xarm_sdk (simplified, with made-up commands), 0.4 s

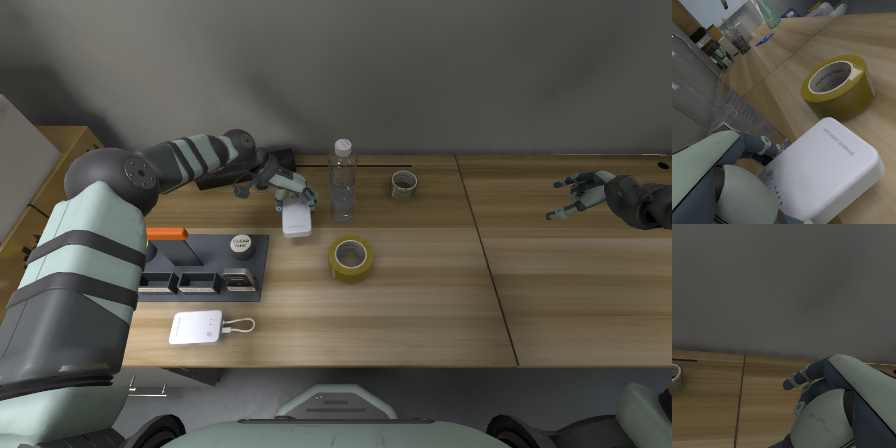R 474 -402 983, 28 50 -82, 86 -50 -1, 48, tips 12 -2 105, 12 81 105, 5 37 62, -9 34 55. L 573 97 819, -18 -3 -98, -12 99 -1, 61, tips 12 -3 105, 20 -77 106, 6 -77 105, -8 -34 50. Base. Head 0 56. Camera 127 -1 1423, 55 0 -83, 0 -100 0
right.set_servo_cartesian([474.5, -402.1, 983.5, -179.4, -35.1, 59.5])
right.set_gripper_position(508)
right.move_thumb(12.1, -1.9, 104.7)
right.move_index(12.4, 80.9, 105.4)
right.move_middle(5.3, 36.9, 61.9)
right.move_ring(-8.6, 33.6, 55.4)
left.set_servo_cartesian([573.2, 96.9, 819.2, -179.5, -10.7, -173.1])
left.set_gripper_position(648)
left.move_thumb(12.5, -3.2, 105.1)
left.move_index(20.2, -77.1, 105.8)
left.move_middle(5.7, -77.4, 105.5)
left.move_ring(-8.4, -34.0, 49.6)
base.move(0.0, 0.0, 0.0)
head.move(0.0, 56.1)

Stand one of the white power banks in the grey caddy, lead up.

right.set_servo_cartesian([474.0, -402.3, 983.5, -179.5, -35.1, 59.5])
right.set_gripper_position(502)
right.move_thumb(12.1, -1.6, 104.8)
right.move_index(12.9, 81.3, 105.3)
right.move_middle(5.3, 36.2, 61.4)
right.move_ring(-8.6, 33.6, 55.5)
left.set_servo_cartesian([547.4, 86.0, 892.9, -179.9, 2.3, -176.5])
left.set_gripper_position(495)
left.move_thumb(14.6, -31.6, 102.2)
left.move_index(19.1, -60.4, 105.7)
left.move_middle(5.4, -64.8, 104.4)
left.move_ring(-8.4, -34.5, 48.0)
head.move(0.1, 55.9)
